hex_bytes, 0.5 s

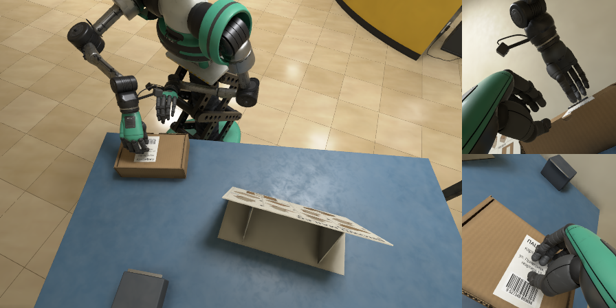R -276 750 490, 7 100 2, 7 2 -100, 16, tips 15 31 124, 21 62 125, 4 63 125, -13 63 121, -28 65 110. L -235 749 613, 0 38 -92, 0 92 38, 18, tips 15 -30 125, 21 -63 126, 4 -63 125, -13 -64 122, -28 -66 109. Base. Camera 1631, 4 85 52, 100 -4 0

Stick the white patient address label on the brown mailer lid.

8106A7877800800800D4E800800800800800800800800800800800800800800800800800800800800800CEC800800800800800800800800800800800800800800800800800800
